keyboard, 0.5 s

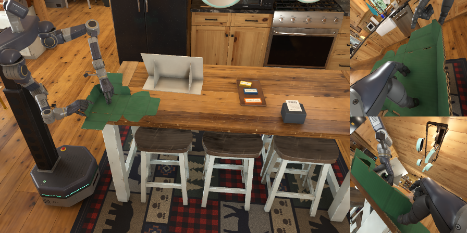R -560 1108 1478, 70 62 36, 55 -79 29, 53, tips 16 0 124, 15 93 125, 6 43 74, -10 40 66, -21 39 59. L -482 1154 1648, 1 100 0, -46 1 89, 74, tips 14 -1 124, 24 -91 125, 6 -89 125, -10 -40 66, -22 -39 60. Base. Camera 1170, -1 62 78, 100 2 0

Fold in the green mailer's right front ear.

R> d27 r11 w29 q26 x1 L> x2 thumb 0 -2 0 index 0 1 0 middle 0 -2 0
